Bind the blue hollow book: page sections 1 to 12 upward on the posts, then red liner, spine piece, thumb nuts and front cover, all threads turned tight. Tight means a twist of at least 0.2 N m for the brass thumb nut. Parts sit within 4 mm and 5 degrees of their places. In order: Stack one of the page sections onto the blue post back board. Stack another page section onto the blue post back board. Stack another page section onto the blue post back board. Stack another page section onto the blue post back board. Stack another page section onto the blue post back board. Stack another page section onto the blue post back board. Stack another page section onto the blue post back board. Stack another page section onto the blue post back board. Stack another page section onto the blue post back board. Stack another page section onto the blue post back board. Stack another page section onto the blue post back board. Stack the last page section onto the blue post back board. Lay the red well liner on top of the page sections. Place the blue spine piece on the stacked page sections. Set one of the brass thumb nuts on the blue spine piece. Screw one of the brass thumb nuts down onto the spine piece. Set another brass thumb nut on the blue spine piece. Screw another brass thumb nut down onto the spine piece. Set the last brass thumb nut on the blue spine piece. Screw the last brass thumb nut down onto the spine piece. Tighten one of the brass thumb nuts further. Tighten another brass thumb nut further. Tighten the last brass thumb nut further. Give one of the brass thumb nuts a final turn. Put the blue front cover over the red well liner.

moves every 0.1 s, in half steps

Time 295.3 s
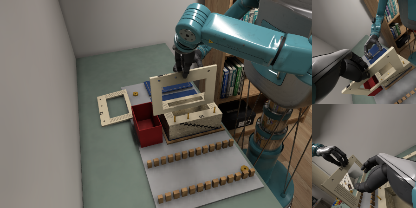C539 R532621441512504401401500488045t515517625i524577625m507577625e579638555 L521604415500600500524500403003t515462625i524444625m507444626e588568364

R512506435 L452478513500518500500
R505500449 L450500514500518500500
R502500471 L463508512500514500500
L481506507499508502500
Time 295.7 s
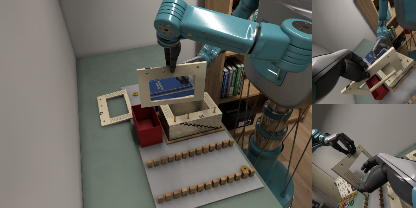C539 R533622430511500401401500489045t515517625i524577625m507577625e582644543 L512602418501600500512500401003t515462625i524444625m507444626e578567378

L493502502
hold
hold
hold
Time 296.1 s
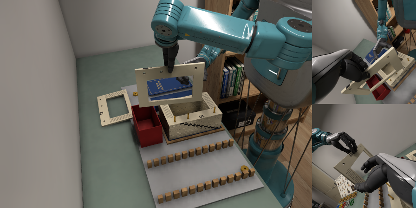C539 R533622430511500401401500489045t515517625i524577625m507577625e582644543 L511602418500600500511500401003t515462625i524444625m507444626e578567380

hold
R500500492498500499500
R503500484498500501500
R504500472498500501500e498512472
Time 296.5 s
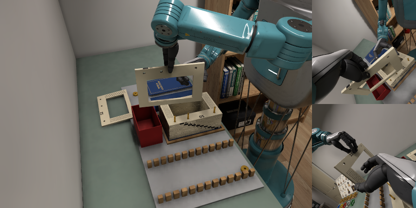C539 R533622428511500401401500489045t515517625i524577625m507577625e582644541 L511602418500600500511500401003t515462625i524444625m507444626e578567380

R504500466498500501500
R502500471498498501500
R503500482
R502502492498500499500
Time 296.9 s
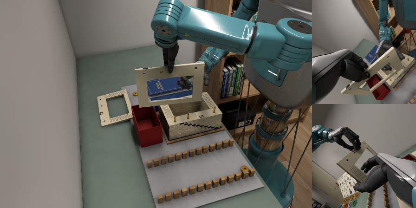C539 R534622423512498401401499488045t515517625i524577625m507577625e581646536 L511602418500600500511500401003t515462625i524444625m507444626e578567379

hold
hold
R500500500t500504500i500497500m500498500
Rt500510500i500491500m500492500
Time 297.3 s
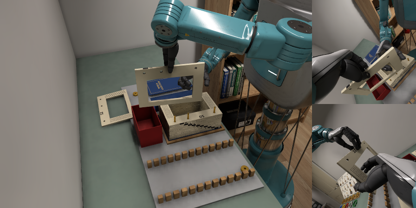C539 R534622422511497401401499489044t515517625i524576625m507577625e582646535 L511602418500600500511500401003t515462625i524444625m507444626e578567379

Rt500513500i500488500m500488500
Rt500512500i500487500m500488500
Rt500501499i500499499m500498500
R500500500t501509497i499497498m499499498
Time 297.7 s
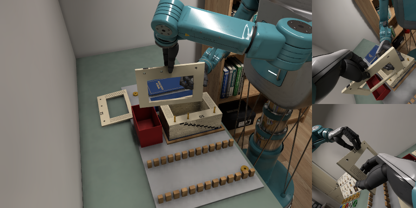C539 R534622422511497401401499489030t515523626i525568626m507569626e582646535 L511602418500600500511500401003t515462625i524444625m507444626e578567379

Rt501517495i498494497m499497497
Rt502520494i499491498m499494497
Rt502518495m500493498
Ri499490498m500492498
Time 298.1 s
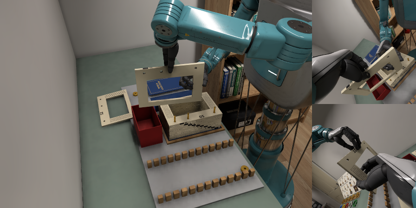C539 R534622422511497401401499489029t515526624i524570625m506570625e582646535 L511602418500600500511500401003t515462625i524444625m507444626e578567379

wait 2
Lt501490497i499505498m500505498
Lt501500500i500501500m500501500
Lt500501500i500499500m500499500
Lt500501500i500498500m500498500
Lt500501500i500497500m500497500
Lt500502500i500497500m500497500
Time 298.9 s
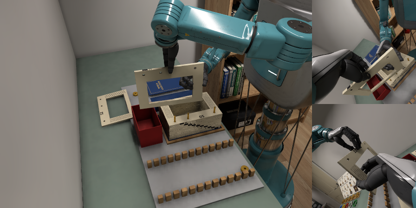C539 R534622422511497401401499489029t515526624i524569625m506569625e582646535 L511602418500600500511500401007t515464625i524442626m507442626e578567379

Lt500507499i500493500m500493499
Li500495500m500495499
hold
Rt499518495 Lt500502500
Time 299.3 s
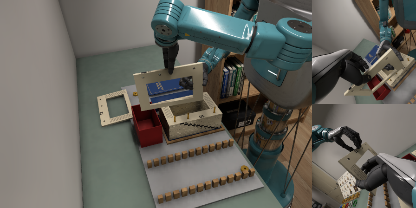C539 R534622422511497401401499489029t517526624i524570626m506569625e582646535 L511602418500600500511500401020t515470624i524436626m507436625e578567379

hold
hold
hold
L500498500
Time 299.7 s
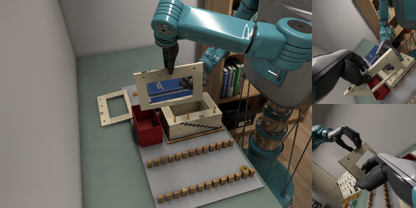C539 R534622422511497401401499489029t516526624i524570626m506569625e582646535 L511602418500600500511500401020t515471624i524436626m507436625e578567379

L500484500
Rt498518495 L500464500
R501500502506500502500 L503458497500496500500
R504500507511498503500 L509470492500490500500
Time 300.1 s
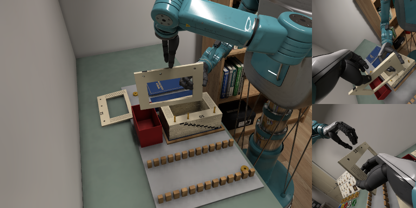C539 R534622423511500401401499489029t515526624i524570625m506569625e582646535 L512595418500600500513500401020t515471624i524436626m507436625e578564380

R509502513520498504500 L514486481500482500500e524488455
R511504518528498504500 L521504473500472500500
R514506521532496506500 L526514468500466500500
R514506523536496507500 L529518467500464500500
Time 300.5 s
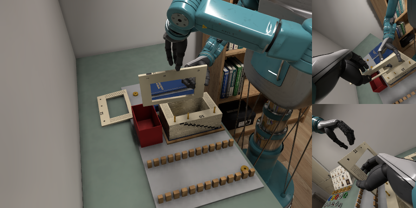C539 R537624427513521403401499486029t515526624i524570626m506569625e575642541 L516596412500600499533500406020t515471624i524436626m507436625e585564368

R514506523536496507500 L527518466501464498500
R514506523536496507500 L528518464502464499500
R514506521537496509500e457464512 L528516464502464501500
R514506521537496509500e456464506 L529516465500462500500
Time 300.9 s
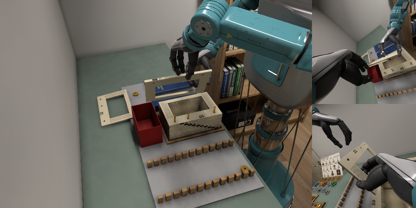C539 R540627432513547413401497483029t515526624i524570626m506569625e566635545 L522600405500600500557500418020t515471624i524436626m507436625e596565356

R514506521535496509500 L529516467500462500500
R514506521536496507500 L529518467500464500500
R514506521538498507500e478484491 L527516466500464500500e549492469
R517506520537498509500e468474480 L527516466500464500500
